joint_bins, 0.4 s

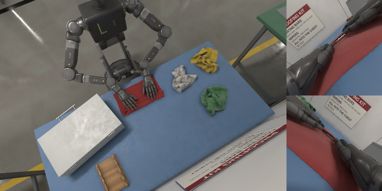R joints 56 38 -82 96 -2 -43 78, 579 -106 807, 42 12 -90, 87 24 43, 30, tips 55 104 74, 27 143 97, 5 155 101, -18 146 96, -40 123 85. L joints 60 33 -88 96 -4 -50 84, 568 60 805, 42 -12 -90, -87 22 -43, 31, tips 56 -104 74, 27 -144 96, 4 -154 101, -17 -145 97, -40 -123 85. Torso joints 286. Base. Camera 1054 -152 2019, -36 12 -92, 46 88 -6

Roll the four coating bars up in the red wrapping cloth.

127 130 128 132 127 126 128 78 128 128 128 128 128 128 128 128 129 129 128 128 127 128 128 127 129 128 132 127 125 128 77 128 128 128 128 128 128 128 129 130 128 128 128 128 128 128 128 128 128 128
